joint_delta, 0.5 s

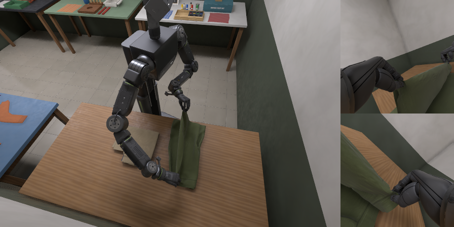R joints -4 62 -10 68 126 -30 -73, 478 -530 94, 30 8 -95, 92 25 31, 0, tips 12 29 104, 19 40 105, 4 40 106, -11 38 102, -23 40 92. L joints 21 18 -89 120 -51 -65 94, 324 -134 195, 46 -55 -70, -78 12 -61, 0, tips 12 -30 105, 17 -41 105, 3 -40 106, -11 -38 103, -23 -40 92. Torso joints 842. Base. Camera 568 -700 1045, -31 48 -82, 87 49 -4

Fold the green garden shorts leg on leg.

R500500501499500498499500t502520492i497489494m500493496r500500500l500501500 L500499499501500500499500t502489497i499508497m500503498r500500500l500500500 B500500500
